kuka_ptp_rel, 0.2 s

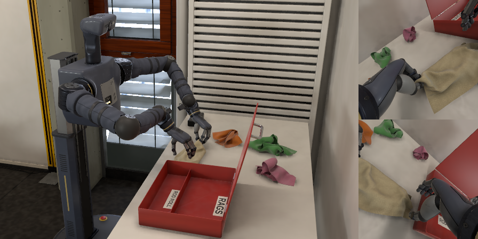R joints 82 23 -101 116 -142 82 -84, 484 -7 886, 3 1 -100, 100 8 3, 61, tips 15 9 124, 21 85 125, 4 85 126, -12 85 121, -28 88 109. L joints 81 67 -110 115 47 -29 61, 498 224 842, -2 -26 -97, -97 24 -5, 0, tips 15 -37 124, 21 -51 126, 2 -47 125, -12 -46 122, -27 -49 109. Torso joints 678. Base. Camera 1031 -1624 1747, -31 87 -38, 94 33 0

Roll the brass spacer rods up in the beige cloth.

R: PTP_REL {A1 -0.53, A2 -2.52, A3 0.32, A4 -2.17, A5 0.24, A6 0.38, A7 0.78}
R: GRIP(87.6)
R: SET_thumb({thumb_x 0.0, thumb_y -15.2, thumb_z 0.0})
R: SET_index({index_x 0.0, index_y 11.3, index_z 1.0})
R: SET_middle({middle_x 0.0, middle_y 14.5, middle_z 0.0})
R: SET_ring({ring_x 0.0, ring_y 13.5, ring_z 0.0})
R: SET_little({little_x -0.1, little_y 10.9, little_z -5.0})
